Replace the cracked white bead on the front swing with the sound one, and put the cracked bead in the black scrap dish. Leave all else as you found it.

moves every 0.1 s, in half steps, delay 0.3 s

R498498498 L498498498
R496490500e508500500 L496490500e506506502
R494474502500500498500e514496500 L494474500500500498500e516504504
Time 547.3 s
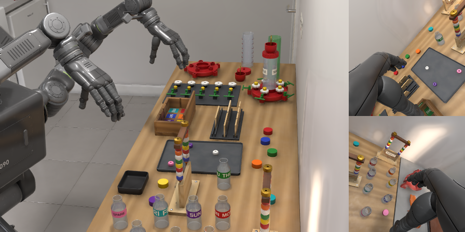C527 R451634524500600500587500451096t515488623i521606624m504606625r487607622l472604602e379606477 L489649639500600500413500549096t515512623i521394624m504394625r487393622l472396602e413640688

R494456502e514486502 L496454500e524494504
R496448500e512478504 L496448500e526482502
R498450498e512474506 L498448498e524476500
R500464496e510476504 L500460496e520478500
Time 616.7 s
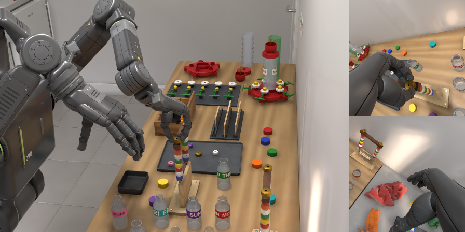C527 R466622456500600500598500480096t515488623i521606624m504606625r487607622l472604602e395622422 L497668545500600499416500446013t515468624i524441625m506440625r490457556l478458551e454596607

L498498499500388500500
L499498502500390500500
L499496504500406500500e511536459
L499496504500444500500
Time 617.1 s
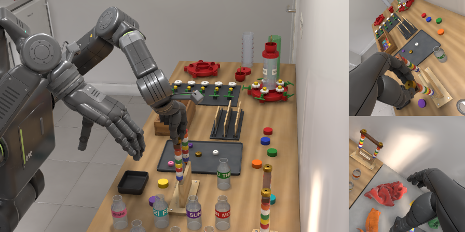C527 R466622456500600500598500480096t515488623i521606624m504606625r487607622l472604602e395622422 L497668545500600500480500402013t515468624i524441625m506440625r490457555l478458551e457602590

L497496501
hold
hold
Lt502481494i498509497m499512495
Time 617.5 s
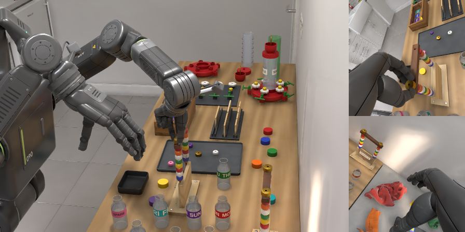C527 R467622456500600500598500480096t515488623i521606624m504606625r487607622l472604602e395622422 L497668545500600500532500405013t515468624i524441625m506440625r490457555l478458551e460609582

Lt501492498i499504499m500505498
Lt500501500i500499500m500499500
hold
Lt500501500i500498500m500498500
Lt500502500i500498500m500498500
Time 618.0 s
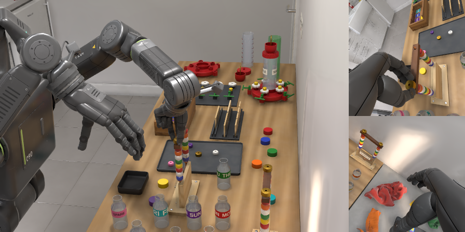C527 R466622456500600500598500481096t515488623i521606624m504606625r487607622l472604602e395622422 L497668544500600500532500405014t515469624i524440625m506440625r490457555l478458551e460609582

Lt500504500i500495500m500495500
Lt500505500i500494500m500494500r500501502l500501501
Lt500503500r500502506l501502505
Lr500501504l500502504
L499498504500502500500i500499500r500501506l501501506
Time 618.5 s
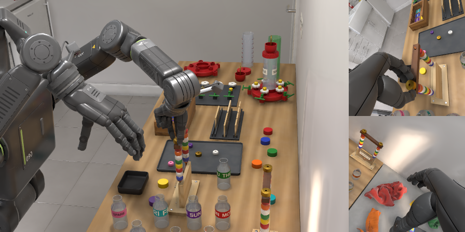C527 R466622456500600500598500480096t515488623i521606624m504606625r487607622l472604602e395622422 L497668544500600500532500405023t515473624i524436625m506435626r490457556l478458551e460609582

L499500504500538500500r500501505e507500517
L497500503500582500500l501500504
L497498503498610499500r500500502
L497496503498618499500r500500501
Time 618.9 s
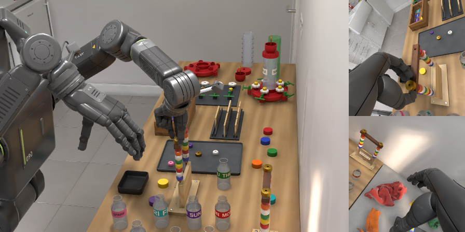C527 R466622456500600500598500481096t515488623i521606624m504606625r487607622l472604602e395622422 L497668545500600500532500405029t515475624i524432625m506431626r490459561l478460555e460609582

L497496503500620500500r500500501
L497498503500618500500
L497498503500618500500
L499498504500616500500
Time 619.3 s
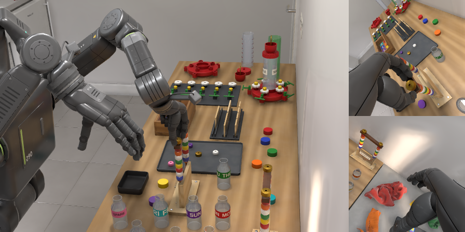C527 R466622456500600500598500481096t515488623i521606624m504606625r487607622l472604602e395622422 L497668545500600499456499410029t515475624i524432625m506431626r490459565l479461559e459604592

L499498504500618500500
L497498503500618500500e503536613
L497498503500616500500
L499498504499614502500e501556595
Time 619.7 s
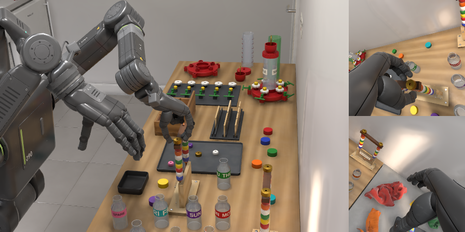C527 R466622456500600500598500481096t515488623i521606624m504606625r487607622l472604602e395622422 L497668545499600500404499473029t515475624i524432625m506431626r490460566l479461559e459603612

L501500504499608502500
L501500504497598501500
L501500504497594501500e510554535
L501500503498594499500
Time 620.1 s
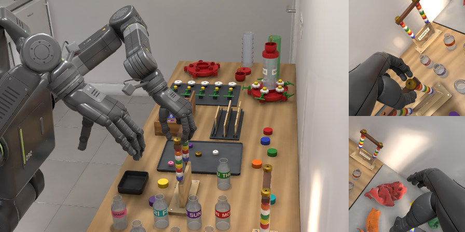C527 R466622456500600500598500480096t515488623i521606624m504606625r487607622l472604602e395622422 L496668545499600501414499551029t515475624i524432625m506431626r490460566l479461559e460613633

L499496502500592500500e523550495
L499500502500596500500
L498498499500602500500e533544458
L499500502500608500500
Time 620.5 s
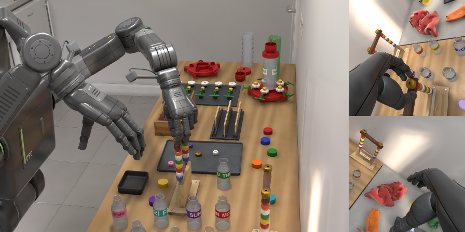C527 R466622456500600500598500481096t515488623i521606624m504606625r487607622l472604602e395622422 L497668545500600500464500593029t515475624i524432625m506431626r490460566l479461559e462624641

L498498499500614500500
L497500501500620500500e535524394
L498498499500620500500
L499498502500598500500e514500397
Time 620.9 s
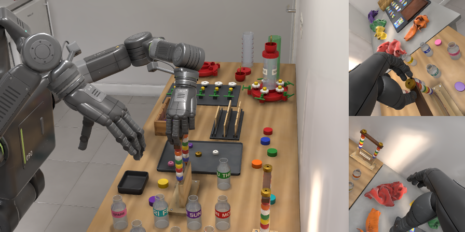C527 R467622456500600500598500481096t515488623i521606624m504606625r487607622l472604602e395622422 L497668545500600501535499594029t515475624i524432625m506431626r490460566l479461559e469633633

L497498501500554500500
hold
hold
hold
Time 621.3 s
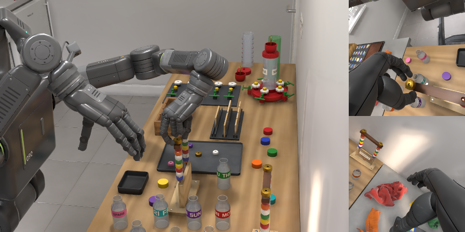C527 R467622456500600500598500481096t515488623i521606624m504606625r487607622l472604602e395622422 L497668545499600500589501546029t515475624i524432625m506431626r490460566l479461559e474637612

Lt500498500i499502500m500503500
L500500500t500496500i499505500m500506500
L500500500501500498500t500496500
Lt500496500i500505500m500506499
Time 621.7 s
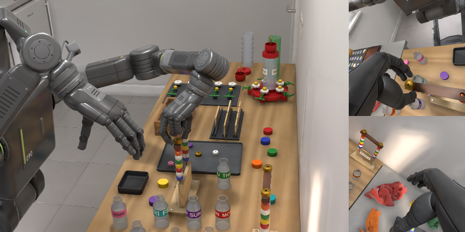C527 R466622457500600500598500481096t515488623i521606624m504606625r487607622l472604602e395622422 L497668545500600500590500544029t515475624i524432625m506431626r490460566l479461559e474637610

Lt500496500i500505500m500506499
Li500505500m500501500
Lt500501500i500503500
Lt501494498i500502499m500503498
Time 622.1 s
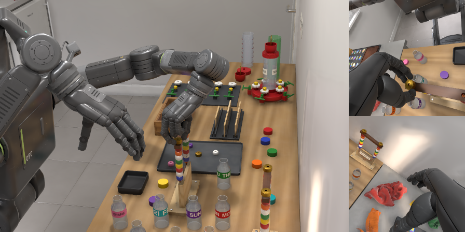C527 R466622456500600500598500480096t515488623i521606624m504606625r487607622l472604602e395622422 L497668545500600500590499544019t515471624i523437625m506437626r490460566l479461559e474637610

Lt501489497i499504498m499507497r500500497l500500497
Lt501488497i499505498
L499498504500496500500r500500497l501500497
L497498503500458500500m500506498r500500497l501499498
L497498503500414500500l501499498e488496589
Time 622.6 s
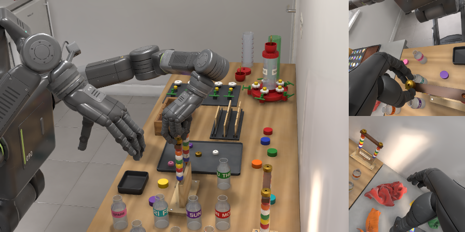C527 R466622456500600500598500481096t515488623i521606624m504606625r487607622l472604602e395622422 L497668545501600500590499544015t515469624i524440625m506439625r490460564l479460558e474637610

L498496506500386500500t501489497i499506498r500500497l500500498
L498496506500382500500t501487496m500507497r500500497l500500498e470480606
L497498503498382499500t502485496i499507498m500508497l500500498
L497498501498386499500t502484495r500499497l500499498e456448576
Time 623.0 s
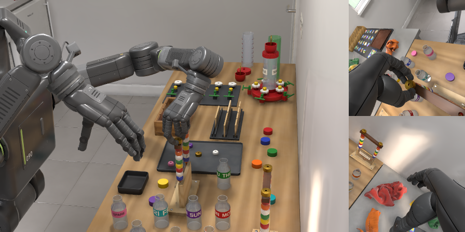C527 R467622456500600500598500481096t515488623i521606624m504606625r487607622l472604602e395622422 L497668545500600501567499574015t515469624i524440625m506439625r490460561l479460555e473637618

L497498501498390499500l500499498
L495498503498398499500i498508497
L496498501499402497500e465430510
L497498501500406500500r499499499l500499499
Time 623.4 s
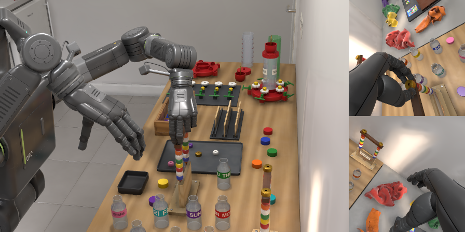C527 R466622456500600500598500480096t515488623i521606624m504606625r487607622l472604602e395622422 L497668545499600501493498600014t515468624i524440625m506439625r490459557l479459552e466630637

L497498501500408500500e475426467
L497498501500404500500
L497498501500398500500
L498498499500390500500e488436408
